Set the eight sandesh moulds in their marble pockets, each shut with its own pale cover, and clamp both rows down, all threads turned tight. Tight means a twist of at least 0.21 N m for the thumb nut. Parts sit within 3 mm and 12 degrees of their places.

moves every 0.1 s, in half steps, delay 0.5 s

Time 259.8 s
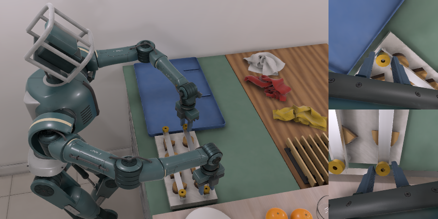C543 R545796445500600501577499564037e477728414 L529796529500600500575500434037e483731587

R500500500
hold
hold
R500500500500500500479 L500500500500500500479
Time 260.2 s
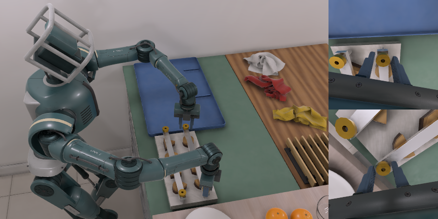C543 R545795445500600500510500599037e477729414 L529796529500600500600500505037e483730587

hold
hold
hold
hold
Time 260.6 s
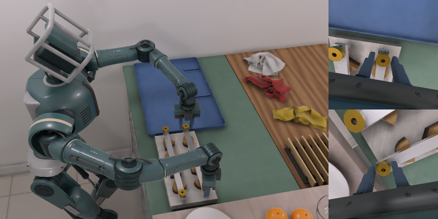C543 R545795445500600501505499600037e477729414 L529796529500600500599500510037e483730587

hold
R500500500500526500500 L500500500500526500500
R500500500500570500500 L500500500500570500500
R500500500500600500500 L500500500500602500500
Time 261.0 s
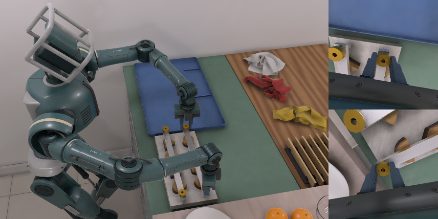C543 R545795445500600501505499600027e477729414 L529796529500600500599500510027e483730587

R500500500502610500500e501490502 L500500500498612500500
R500500500502614500500 L500500500498614500500
R500500500502614500500 L500500500500614500500
R500500500502614500500 L500500500500614500500
R500500500502614500500 L500500500500614500500e500494498
